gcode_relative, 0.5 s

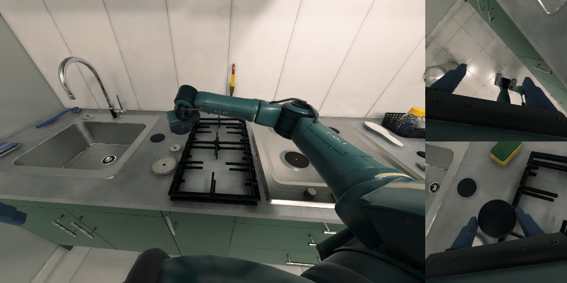R 639 -89 125, 59 7 -81, 12 -99 0, 73. L 345 331 174, 21 4 -98, 14 -99 -1, 110. Base. Head -21 38. Camera 110 -30 452, 74 -28 -62, -35 -94 0

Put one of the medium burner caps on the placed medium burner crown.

T1 G91 G1 X-7.7 Y-120.3 Z-0.1 A0.4 B0.1 C-10.6 S63.9
